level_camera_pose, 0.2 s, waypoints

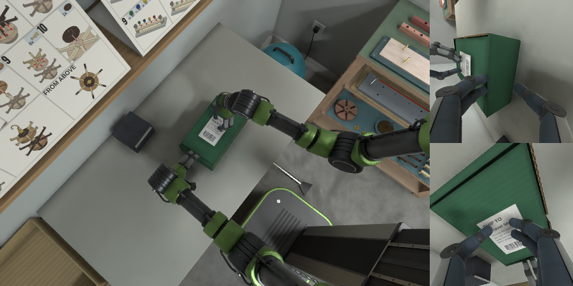R 10 1066 405, -21 96 -15, 51 -2 -86, 29, tips 0 -24 145, 12 21 146, -12 23 147. L -95 1096 252, 43 66 62, -38 75 -54, 44, tips 0 29 146, 12 -32 147, -12 -32 147. Base. Camera 1159, -1 96 28, 100 1 0
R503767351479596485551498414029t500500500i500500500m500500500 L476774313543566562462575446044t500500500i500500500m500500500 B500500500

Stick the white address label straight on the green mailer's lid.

R498767344479596484551497414030t500499501i500501501 L477776313542567561462574445028i500515498m500513498
